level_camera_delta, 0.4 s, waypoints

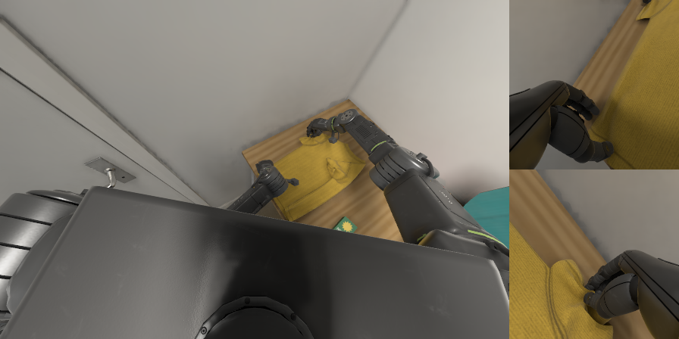R 267 664 469, -3 100 2, -73 -4 68, 0, tips 14 39 102, 19 49 106, 4 46 105, -10 41 103, -23 43 91. L 53 642 263, 0 100 -1, 13 -1 -99, 40, tips 13 -15 105, 18 -66 105, 3 -68 106, -10 -66 102, -23 -68 91. Base. Camera 1477, 0 91 41, 100 0 0

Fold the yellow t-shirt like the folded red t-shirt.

R500502499500500500500t503522487i498480491m501491496r500500500l500500500 L499512505500501500501t500502500i500501500m500502499r500501500l500500500 B500500500
